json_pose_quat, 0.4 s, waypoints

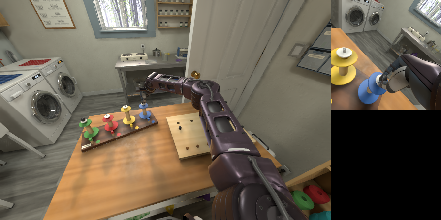R 681 -233 148, 1 18 -98, 100 -7 0, 5, tips 13 27 104, 13 52 105, 5 37 53, -9 36 47, -18 35 43. Base. Head -32 39. Camera 124 -48 548, 65 -41 -64, -53 -85 0
{"arm": {"position": [0.681, -0.233, 0.148], "rotation": [0.060, -0.729, -0.678, -0.066], "gripper": 0.005, "thumb": [0.013, 0.027, 0.104], "index": [0.013, 0.052, 0.105], "middle": [0.005, 0.037, 0.053], "ring": [-0.009, 0.036, 0.047], "little": [-0.018, 0.035, 0.043]}, "base": [0.000, 0.000, 0.000], "head": [-0.562, 0.687]}

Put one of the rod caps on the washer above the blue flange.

{"arm": {"position": [0.681, -0.232, 0.148], "rotation": [0.059, -0.729, -0.678, -0.071], "gripper": 0.011, "thumb": [0.013, 0.022, 0.104], "index": [0.013, 0.056, 0.105], "middle": [0.005, 0.036, 0.056], "ring": [-0.009, 0.035, 0.049], "little": [-0.018, 0.035, 0.044]}, "head": [-0.560, 0.687]}
